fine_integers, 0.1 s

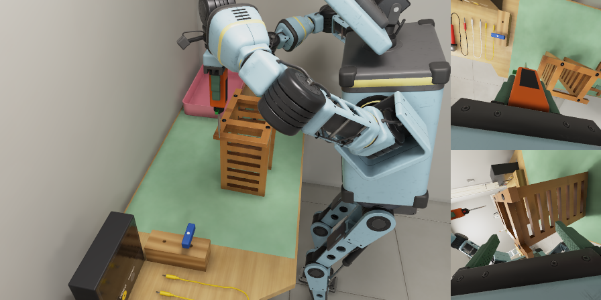R 401 -130 316, -4 89 -46, 2 -46 -89, 110. L 430 253 511, -1 3 -100, 10 -99 -3, 42. Base. Camera 163 1034 992, 23 -73 -64, -95 -30 0
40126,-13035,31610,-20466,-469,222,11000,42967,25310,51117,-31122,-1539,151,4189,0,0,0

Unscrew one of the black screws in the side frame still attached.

40164,-12892,26520,-18753,-419,263,11000,44130,20015,51118,-31146,-1535,138,3206,-2,-7,-2
